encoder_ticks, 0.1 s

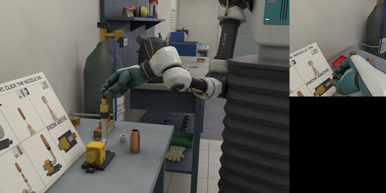R joints 8 0 99 -54 -79 127, 482 -376 1032, 73 -30 -62, -38 -92 0, 3, tips 15 37 123, 24 56 125, 7 56 125, -10 42 57, -22 41 52. Torso joints 462. Base. Camera 1182 364 1256, -75 -62 -23, -64 77 2
2145,2045,3175,1428,1147,3496,3,15,37,123,24,56,125,7,56,125,-10,42,57,-22,41,52,462,0,0,2048

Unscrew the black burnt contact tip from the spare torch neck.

2119,2063,3207,1471,1182,3459,0,22,79,98,18,32,113,4,35,112,-11,43,56,-22,41,51,462,0,0,2048
